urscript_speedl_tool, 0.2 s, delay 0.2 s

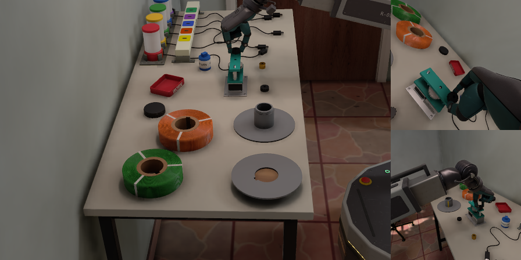R 69 844 1640, 0 100 1, -99 0 -14, 4, tips 15 28 122, 16 63 122, 7 31 72, -8 28 66, -16 31 57. Base. Camera 954, -4 57 82, 100 6 0

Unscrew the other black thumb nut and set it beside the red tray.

speedl(in_tool([-0.002, -0.001, -0.002, 0.01, -0.01, -1.12]), a=5)
rq_move(241)
set_thumb([-0.003, -0.014, 0.005])
set_index([-0.003, 0.015, 0.002])
set_middle([0.000, 0.000, 0.000])
set_ring([0.000, 0.000, 0.000])
set_little([0.000, 0.000, 0.000])
set_base([0.000, 0.000, 0.00])
